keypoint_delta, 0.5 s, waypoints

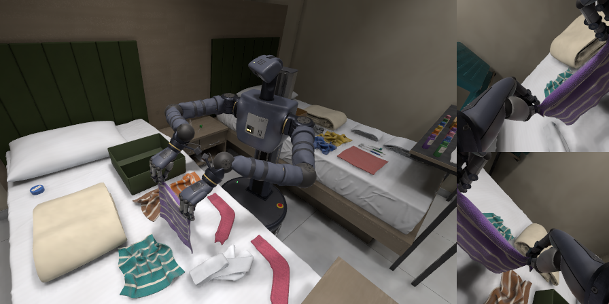R -235 612 667, -19 98 -6, -63 -17 -76, 0, tips 15 39 125, 22 53 126, 7 53 126, -12 47 122, -28 49 110. L -97 610 504, -9 98 -18, 85 17 50, 0, tips 16 -39 125, 22 -52 126, 4 -48 126, -13 -47 122, -27 -49 110. Base. Camera 1437, 4 56 83, 100 -7 0

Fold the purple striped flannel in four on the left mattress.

R493501494500499499500499499t506544475i496473487m498487493r500500500l500500500 L494502494499500499499499499t505457475i496525487m501512493r500500500l500500500 B500500500
